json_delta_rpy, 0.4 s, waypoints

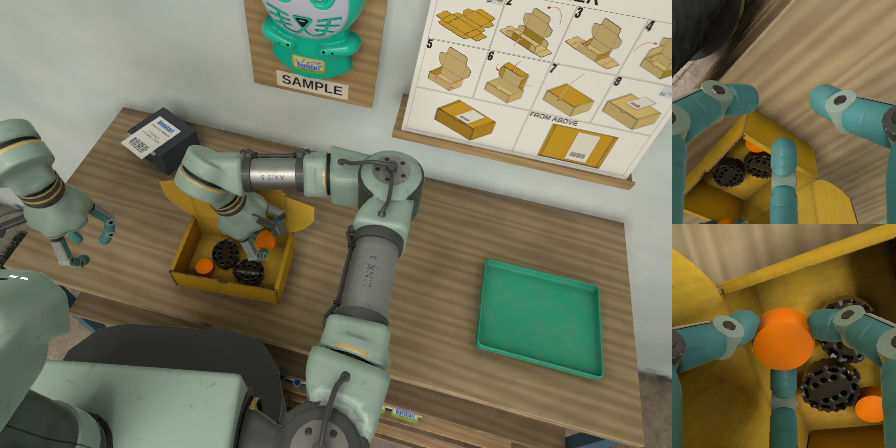R 449 -75 102, 11 -27 -96, -53 80 -29, 32, tips 0 -25 146, 22 12 146, -20 11 146. L 369 215 175, 0 0 -100, 44 90 0, 36, tips 0 26 147, 23 -13 147, -23 -13 147. Base. Camera -11 -214 884, 54 0 -84, 6 -100 4

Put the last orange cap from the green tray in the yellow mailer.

{"right": {"position": {"x": 1.1, "y": -0.9, "z": -31.3}, "rotation": {"roll": 0.0, "pitch": 0.0, "yaw": 0.2}, "grip": 0.13, "thumb": {"thumb_x": 0.0, "thumb_y": 8.5, "thumb_z": -3.2}, "index": {"index_x": -10.2, "index_y": -7.5, "index_z": -4.9}, "middle": {"middle_x": 9.3, "middle_y": -6.4, "middle_z": -4.0}}, "left": {"position": {"x": -0.3, "y": -0.3, "z": 0.2}, "rotation": {"roll": 0.1, "pitch": 0.0, "yaw": 0.0}, "index": {"index_x": -0.5, "index_y": -0.6, "index_z": 0.5}, "middle": {"middle_x": -0.3, "middle_y": 0.3, "middle_z": 0.6}}}
